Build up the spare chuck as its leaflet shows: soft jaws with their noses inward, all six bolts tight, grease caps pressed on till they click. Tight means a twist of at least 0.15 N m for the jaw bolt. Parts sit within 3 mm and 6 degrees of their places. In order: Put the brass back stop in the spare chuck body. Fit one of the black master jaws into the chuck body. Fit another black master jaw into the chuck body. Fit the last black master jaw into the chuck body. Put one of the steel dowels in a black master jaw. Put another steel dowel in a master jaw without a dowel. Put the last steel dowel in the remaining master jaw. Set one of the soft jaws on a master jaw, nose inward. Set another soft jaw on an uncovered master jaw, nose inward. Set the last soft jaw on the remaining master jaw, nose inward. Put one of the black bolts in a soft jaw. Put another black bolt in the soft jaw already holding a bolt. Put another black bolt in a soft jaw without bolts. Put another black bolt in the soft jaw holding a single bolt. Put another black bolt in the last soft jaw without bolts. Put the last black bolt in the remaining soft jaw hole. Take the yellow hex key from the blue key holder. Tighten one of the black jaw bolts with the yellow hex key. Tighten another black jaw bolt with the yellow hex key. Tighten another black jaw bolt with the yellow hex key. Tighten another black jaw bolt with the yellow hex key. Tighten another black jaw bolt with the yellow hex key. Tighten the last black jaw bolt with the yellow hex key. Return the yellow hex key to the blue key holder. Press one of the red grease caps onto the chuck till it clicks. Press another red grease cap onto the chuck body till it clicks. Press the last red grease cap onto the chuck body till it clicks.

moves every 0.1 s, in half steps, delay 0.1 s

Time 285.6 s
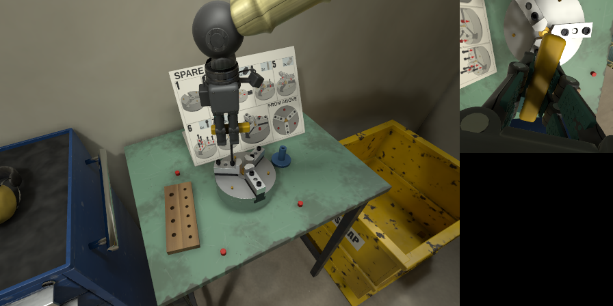C545 R495594356503600499496499400016e602485345

R502500508501614502500e478458473
R503500507500616500500e479458470
R505500506500616500500e475452465
R507500506500618500500e470448459
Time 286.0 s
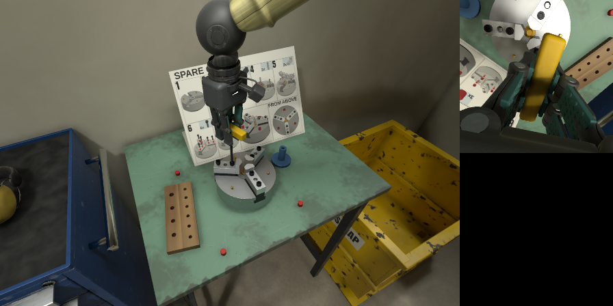C545 R496594357502600497421500438016e598476339

R508500503502618499500e465444453
R509500500502618499500
R510500498502618499500e451440443
R509500496502618499500
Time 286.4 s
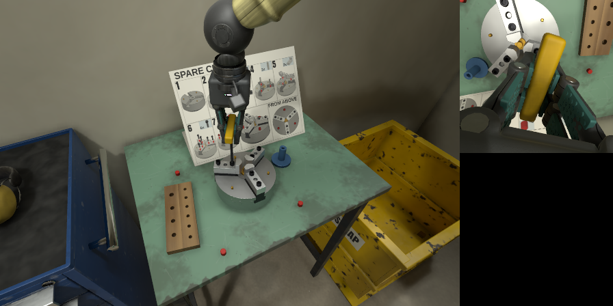C545 R498594358499600497403500523016e590464330

R508500494499618498500
R507500492499616498500e429450434
R504500489501616497500e424456432
R504500489499618498500e415460427
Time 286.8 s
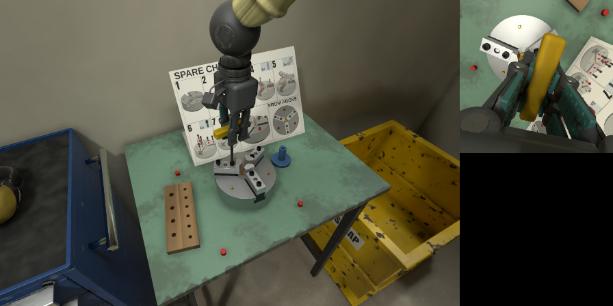C545 R500594357498600499456500590016e578452316

R503496492499590498500e431470437
R500488496501534497500
R498482501501476497500
R498488505499424498500e560520549
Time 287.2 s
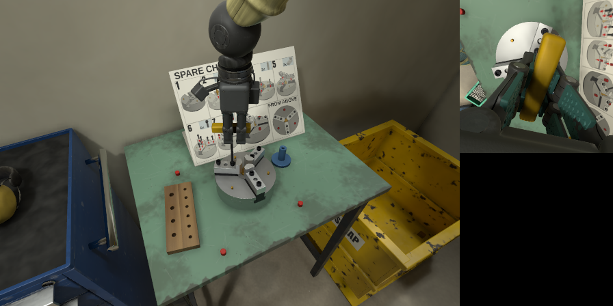C545 R500592355499600500502500600016e565446304

R497498508498394501500
R496502511498386501500
R493500508500384500500e572550570
R490498502502384499500e567556568
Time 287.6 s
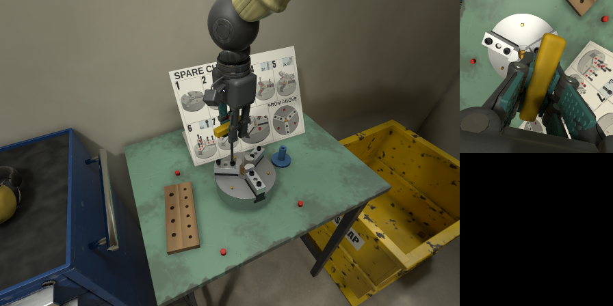C545 R499592357499600498431501572016e579452317

R492498502502384499500e557556561
R492500502500384500500e549556557
R491500500499384498500e542556553
R492500497501384497500e535556547
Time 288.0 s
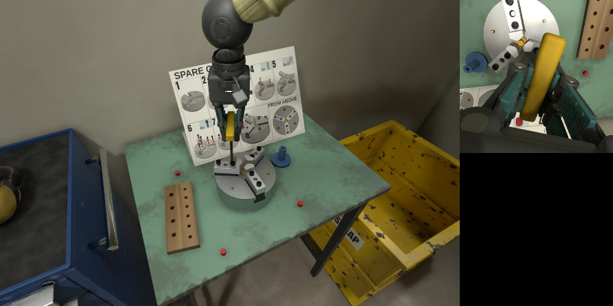C545 R497592358501600498400500493016e592464330

R491500495502384499500
R493500494500384500500e529550537
R495498494500386500500e528550536
R497500493499388498500e523546531
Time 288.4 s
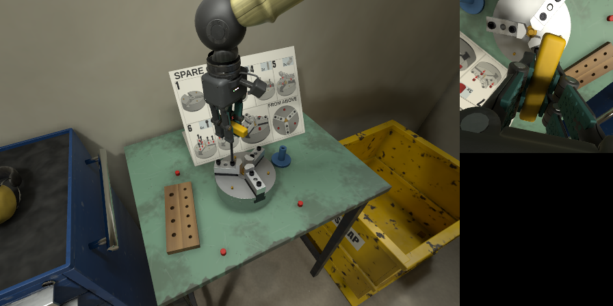C545 R496592357502600499442500419016e599476339

R498500490501390497500e521542526
R498500490502390499500e522540523
R500500491500390500500e523536520
R503500492499390498500e523536520
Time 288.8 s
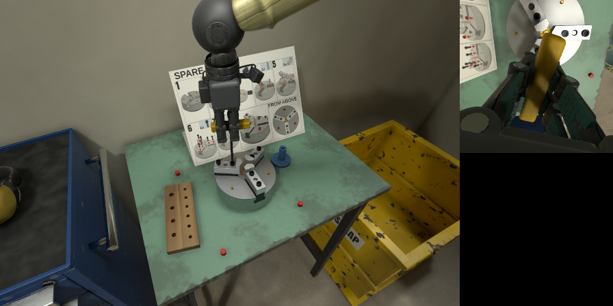C545 R495591355503600501521500402016e604485345

R503500492500390500500
R504500494500392500500e523536516
R506498495502392499500
R507500497502394499500e522536514
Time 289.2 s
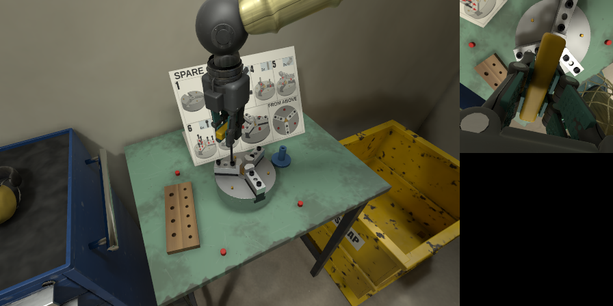C545 R496591354501600501586499449016e609493349

R507500497499396498500e522536514
R507500501499396498500e521534512
R507498501502396499500
R504500500502418499500e517524508
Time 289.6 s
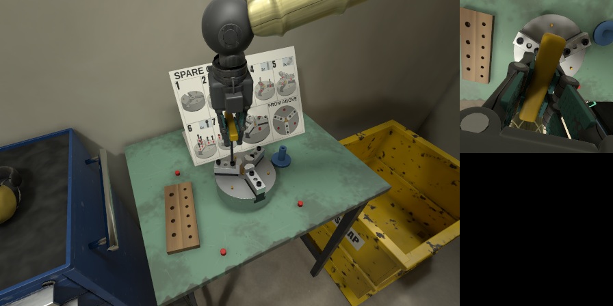C545 R498591354500600501597500526016e613500352

R502500499500458500500
hold
hold
hold
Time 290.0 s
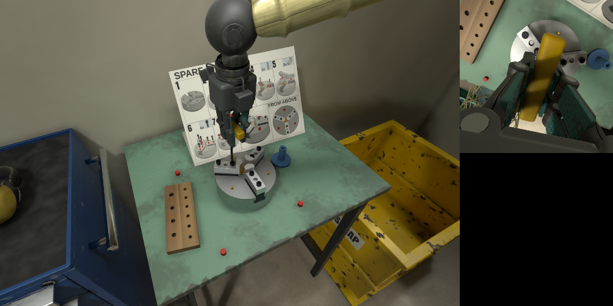C545 R499592354499600501586500552016e616504353

R500502500
R500506500
R500508500
R499510498500506500500
R496506497500542500500
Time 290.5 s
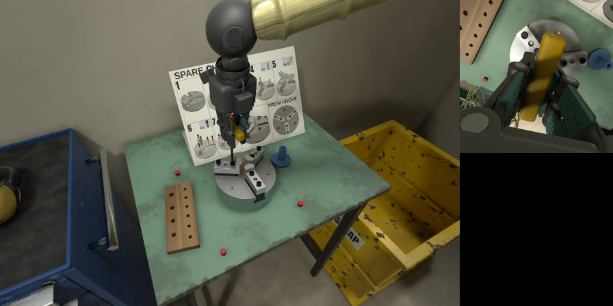C545 R499593354499600501586500551016e616504353

R492504497500582500500e482478495
R490500498500600500500
R490500498500602500500e478470490
R491500500499604503500e482472489
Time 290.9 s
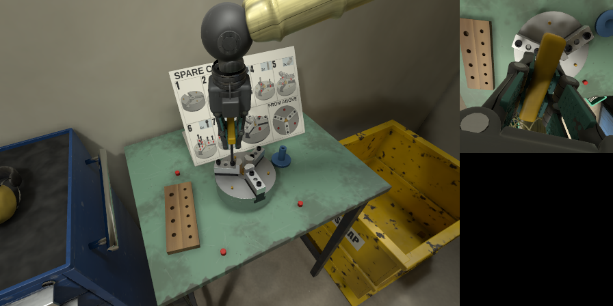C545 R497594353501600501600499494016e612500352

R492500502499606503500e482470489
R493500503499606503500e481470487
R493500503500608500500e478468486
R494498505500608500500e479466483
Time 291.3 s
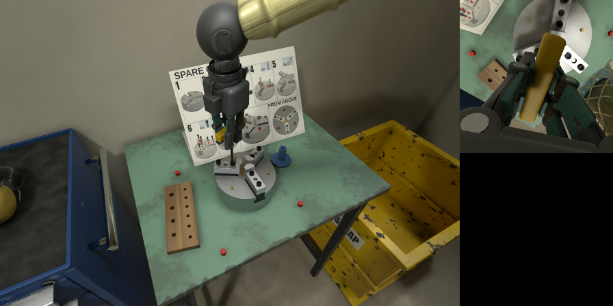C545 R496594354502600500565499424016e608493350

R494498507499610503500e481466482
R496498506499612503500e482464480
R499498507501612502500
R501498506500612500500e477458475
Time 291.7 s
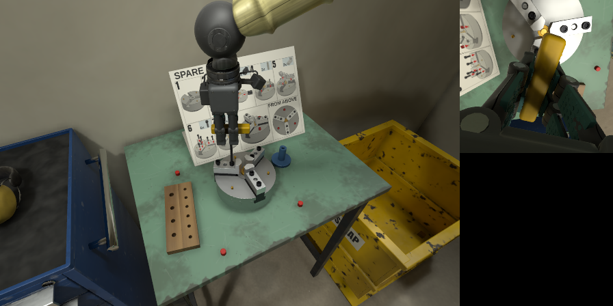C545 R495594356502600499487499401016e603486346

R502498508500612500500
R503498507500612500500e478456471
R507498506500614500500e476456467
R509498505500616500500e471448461
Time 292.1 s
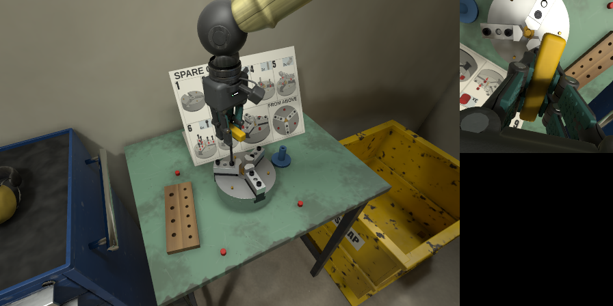C545 R496594357501600498417500444016e599476340

R510500502500618500500e464444455
R509500500500618500500e457442450
R509500496499618498500e450440444
R508500494499618498500e441440439
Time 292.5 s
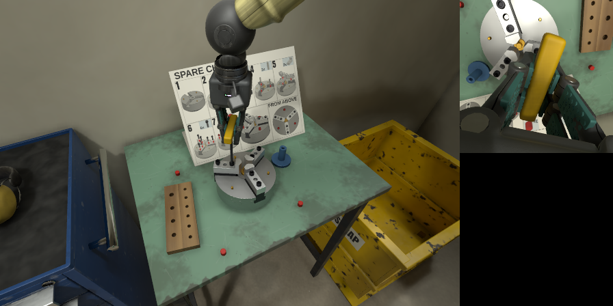C545 R498594358498600497404499529016e592465331

R507500492499618498500e434442434
R507500490499618498500e425446429
R505500491499618498500e418452428
R502500490499616498500e415458427
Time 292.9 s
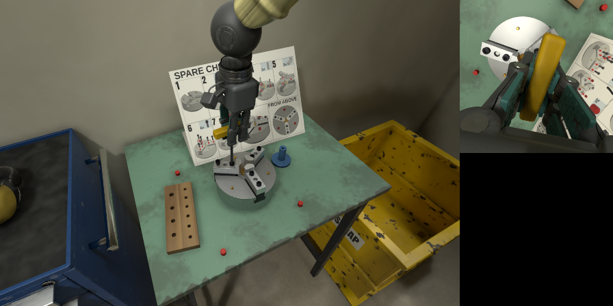C545 R500594356497600499463500593016e579453317

R501492493501576497500e442472447
R501484497501518497500e485488478
R499482503499456498500e533508520
R499492507499410498500e563530554
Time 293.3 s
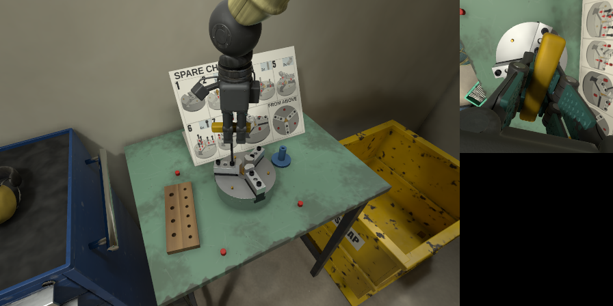C545 R500592355498600500500500600016e569447307

R498500510499390498500e575544571
R493500508500384500500e573552572
R492500506502384499500e567554568
R493498503502384499500e561558564
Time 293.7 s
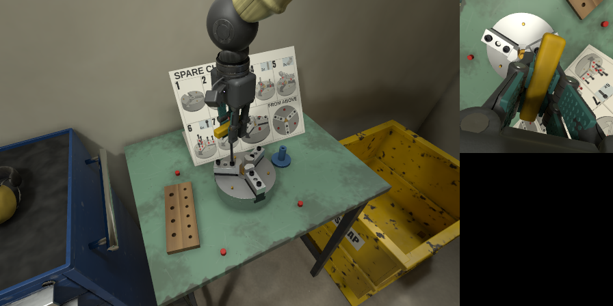C545 R499592357499600498426500568016e583455320

R492500502500384500500e552558560
R492500502500384500500e544558552
R491500500500384500500e538556548
R491500495502386499500e531554543
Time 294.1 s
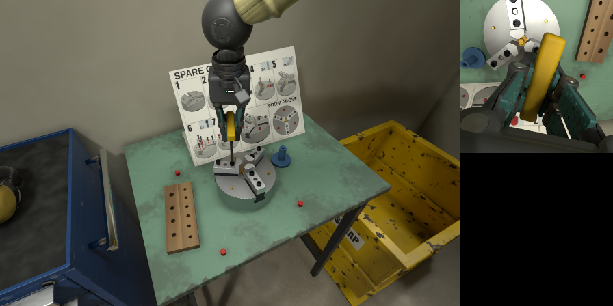C545 R497592358500600498401500487016e595467333

R491500495502384499500e527552538
R493500494501384497500e523550536
R495500494499386498500e522546532
R496500491500388500500e520544528
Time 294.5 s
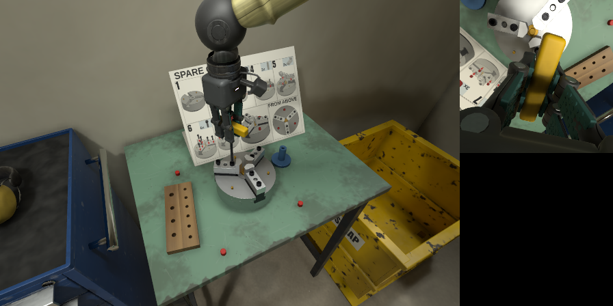C545 R496592357502600499447500416016e601479341

R498500490500388500500e520540524
R500498491502388499500e518538520
R500500491502390499500e520538519
R503500492500390500500e519536518
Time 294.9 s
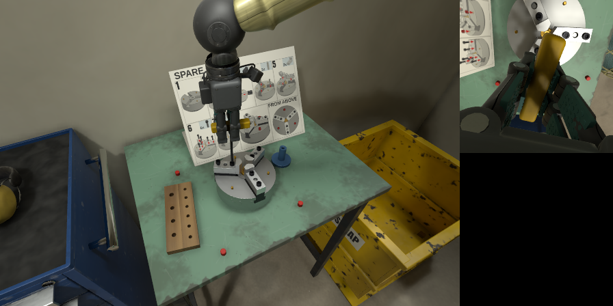C545 R495592355502600500528500404016e605487347

R506500493499390498500e521534517
R506500493500394500500e520534515
R506500495502394499500e519534513
R507498497502394499500e521532512
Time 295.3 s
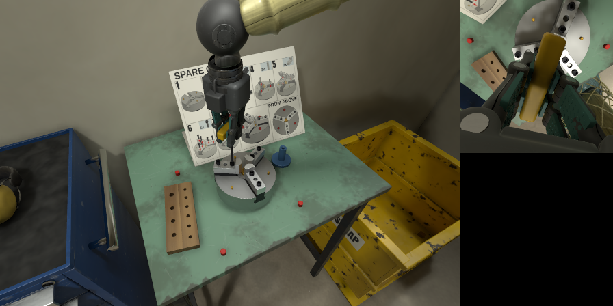C545 R496592354501600501589499454016e610495350

R508500498502396499500e520532510
R506500499500396500500e518530509
R505500502500400500500
R505498502500428500500e511520506
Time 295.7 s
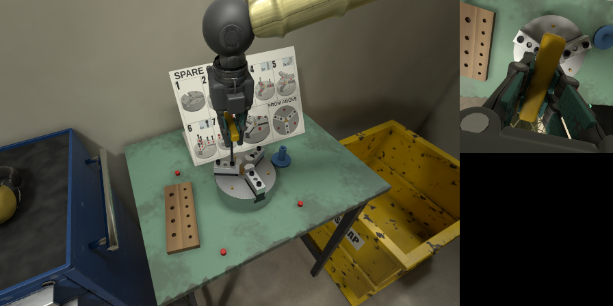C545 R498592354500600501595500531016e614502353

hold
R499500498500494500500
hold
hold
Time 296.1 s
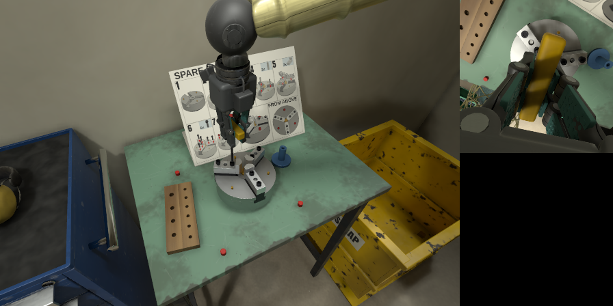C545 R499592354499600501586500552016e616504353

hold
R497502499
R497508499502500499500
R497512499502502499500
R497508499500530500500
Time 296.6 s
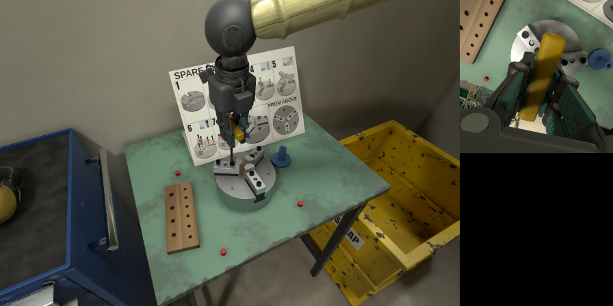C545 R498593354500600501586500552016e615504354

R495504498498570501500e489486496
R492500497501594502500
R492500497501602502500e481474491
R493500499501604502500
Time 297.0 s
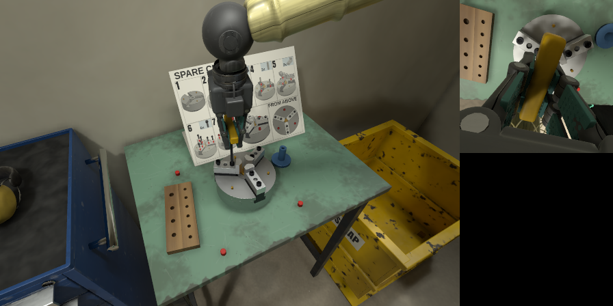C545 R497594353501600501599499510016e613501353

R492500502498604501500e481474491
R493500503498604501500e480474490
R493500503500606500500e479470488
R494500505501608502500e480468485
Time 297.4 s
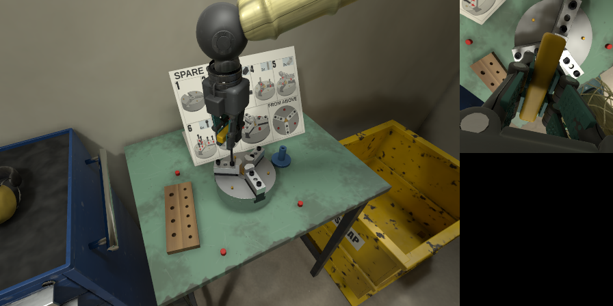C545 R496594354502600501577499437016e608495350

R496500506501610502500e482466484
R496500506499610503500
R497500508498610501500e480462481
R499500507500610500500e482466480
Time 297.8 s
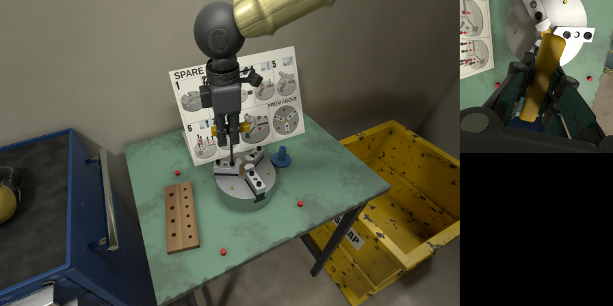C545 R495594355502600500506499400016e604488347

R501498506500610500500
R503498507501610502500e484460475
R505498506501608502500e483456473
R507498506500608500500e478454468
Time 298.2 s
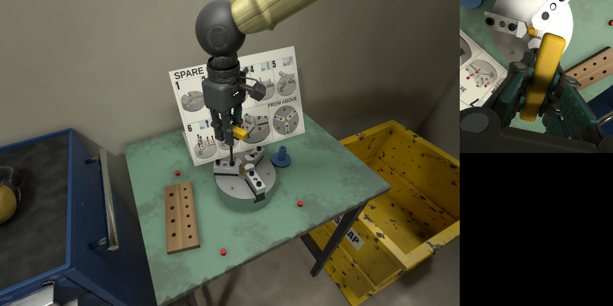C545 R496594357502600498430500428016e600480342

R508498503500610500500e473450462
R509498500500610500500
R508498498500610500500e463444453
R508498498499610498500e457446451
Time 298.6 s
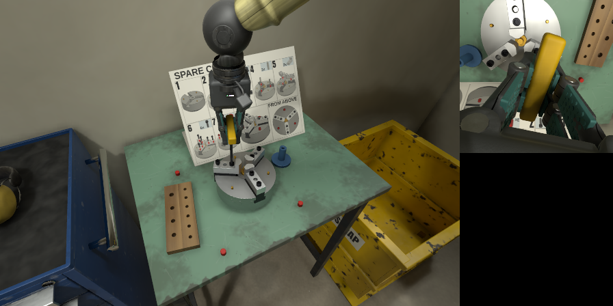C545 R497594358499600497400499502016e595469334

R509498496499608498500e451444448
R506498495501592497500e452452450
R505498496501552497500e468472469
hold
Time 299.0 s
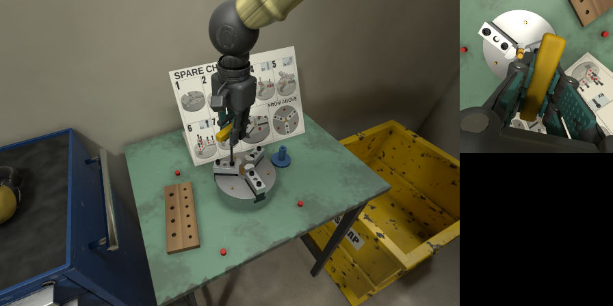C545 R499594357498600498430500571016e587459325

hold
hold
R500488500502488499500
R497480499502474499500
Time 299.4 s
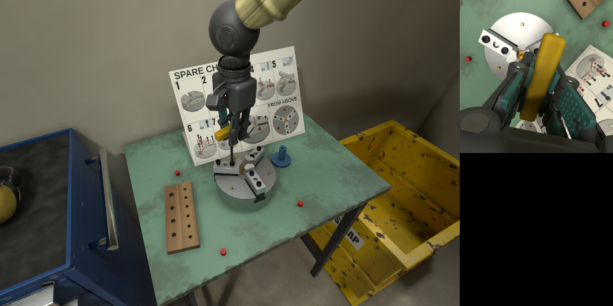C545 R499594357498600498435500576016e586458323

R496476500501460502500e531512514
R496484497501446502500e536524525
R495492498502422499500e539538537
R490496498504402498500e541548545
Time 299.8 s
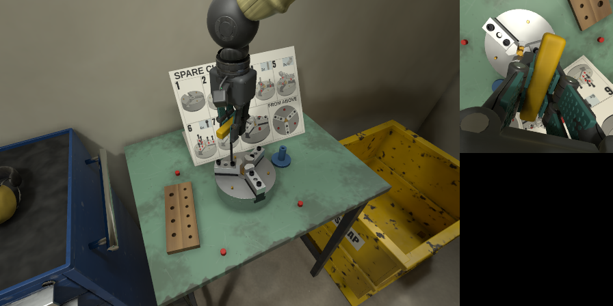C545 R499590357498600499416499554016e591460326

R488496499503392501500e539552546
R489498496503390501500e536552543
R492498497504390500500e532552540
R492498497504390500500
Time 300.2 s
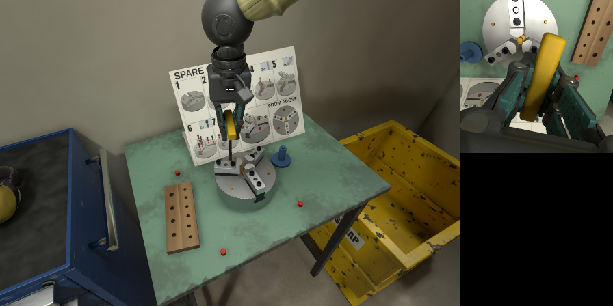C545 R497590357499600499402499479016e599471335

R492498497502390499500e522548534
R492498497504390498500e520550533
R492498497504388498500
R492498497504390498500e514542525
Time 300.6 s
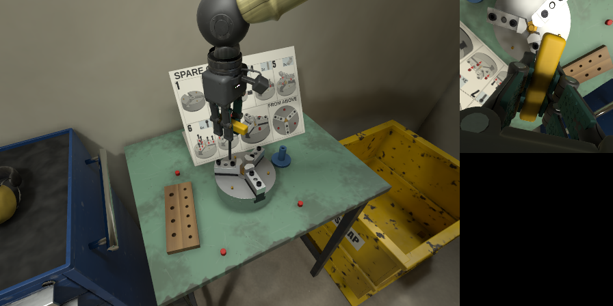C545 R495589356499600500450499413016e605481343

R492498497504392498500
R492498497502394499500e510540522
R492498497502394499500
R494500496504394498500e507536519
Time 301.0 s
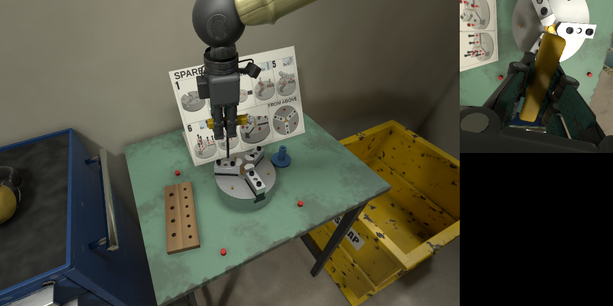C545 R493589356499600500529500404016e607490348

R494498496504396498500
R492498497504396498500e503532516
R492500497504394498500
R492500497503394496500e500530515
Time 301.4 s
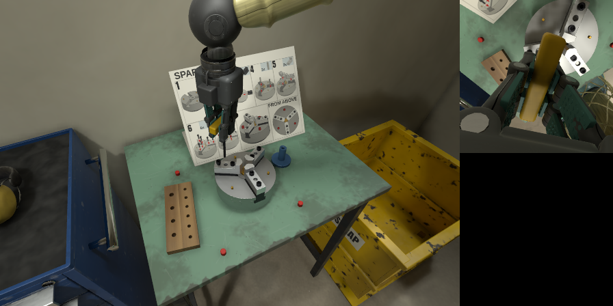C545 R492589355499600501589501454016e608497351

R492500497501396497500
R490500498501396497500e498528514
R490502498502406499500e497526512
R493508499502430499500e495520509
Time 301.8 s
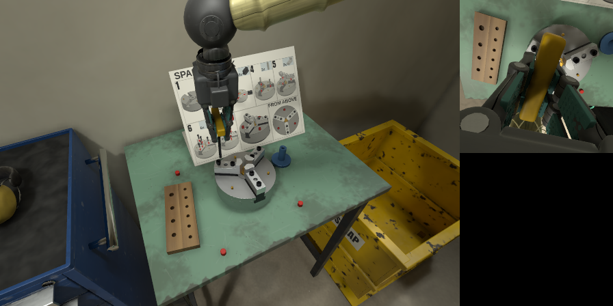C545 R490589355500600501595500531016e608503354

R496508497502456499500e498514505
R499504498
hold
R499500498500500500500
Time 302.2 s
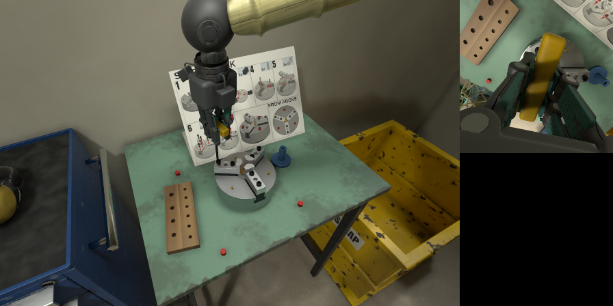C545 R489591355499600501578500563016e607506356

hold
R500502500
R503504501
R503508501
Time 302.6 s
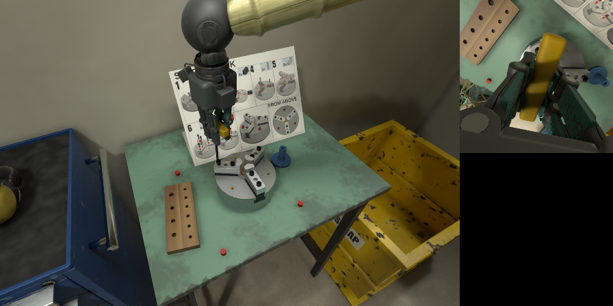C545 R489591355499600501578500563016e607506356

R500512500
R496510497500522500500
R496504495500562500500e489484496
R493500494500592500500
